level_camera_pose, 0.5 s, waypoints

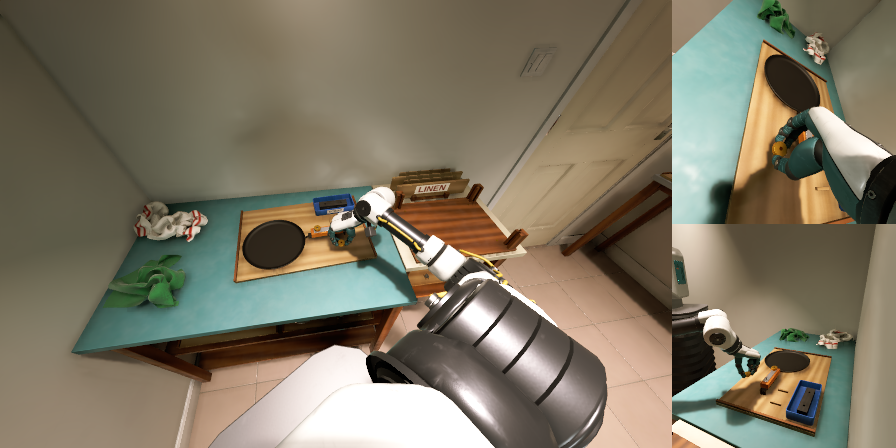R 23 626 488, 0 100 0, -99 0 15, 17, tips 15 30 124, 24 62 126, 6 61 125, -10 42 56, -22 41 51. Base. Head -38 47. Camera 1493, 0 74 67, 100 -1 0
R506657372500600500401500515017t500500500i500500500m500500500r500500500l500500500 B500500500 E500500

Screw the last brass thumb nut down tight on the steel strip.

R503647386501600500400501491002t502512497i499493498m500496498r500502499l500501499 E501500
